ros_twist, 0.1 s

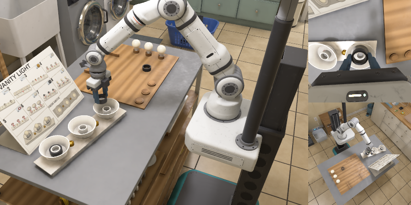R 572 172 126, -1 -1 -100, -14 -99 1, 48. Base. Camera -62 1081 1015, 29 -71 -64, -92 -40 2

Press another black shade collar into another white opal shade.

twist: {linear: {x: 0.015, y: 0.239, z: -0.001}, angular: {x: 0.02, y: -0.01, z: -0.11}}
gripper: {position: 0.038}
cmd_vel: {linear: {x: 0.000, y: 0.000}, angular: {z: 0.00}}
